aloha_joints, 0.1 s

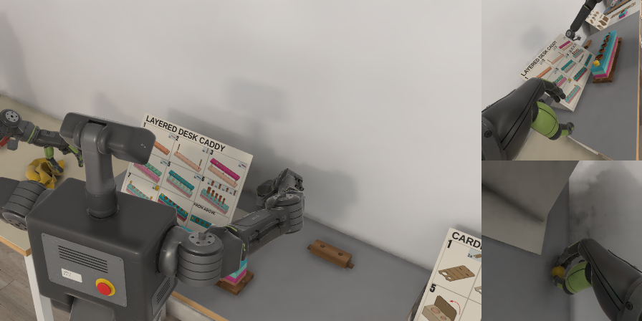R joints 79 22 -106 40 128 -35 -63, 691 -177 18, 21 -9 -97, 53 85 3, 15, tips 15 30 124, 24 59 126, 6 61 125, -10 40 63, -21 40 57. L joints 25 80 -22 85 134 -69 -70, 442 401 178, 13 -32 -94, -47 81 -34, 51, tips 15 -14 124, 23 -80 126, 7 -80 125, -10 -40 66, -21 -39 59. Torso joints 461. Base. Camera -853 -616 1300, 78 28 -57, 36 -93 4
[0.441, 1.388, -0.391, 1.486, 2.332, -1.207, -1.215, 0.53, 0.015, -0.014, 0.124, 0.023, -0.080, 0.126, 0.007, -0.080, 0.125, -0.010, -0.040, 0.066, -0.021, -0.039, 0.059, 1.386, 0.385, -1.851, 0.693, 2.228, -0.605, -1.105, 0.16, 0.015, 0.030, 0.124, 0.024, 0.059, 0.126, 0.006, 0.061, 0.125, -0.010, 0.040, 0.063, -0.021, 0.040, 0.057, 0.461, 0.000, 0.000, 0.000]

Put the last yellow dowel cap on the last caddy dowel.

[0.441, 1.388, -0.391, 1.486, 2.333, -1.207, -1.215, 0.53, 0.015, -0.014, 0.124, 0.023, -0.080, 0.126, 0.007, -0.080, 0.125, -0.010, -0.041, 0.065, -0.021, -0.039, 0.060, 1.388, 0.387, -1.853, 0.699, 2.227, -0.604, -1.101, 0.01, 0.017, 0.052, 0.116, 0.021, 0.047, 0.121, 0.006, 0.050, 0.120, -0.010, 0.040, 0.061, -0.020, 0.041, 0.055, 0.461, 0.000, 0.000, 0.000]
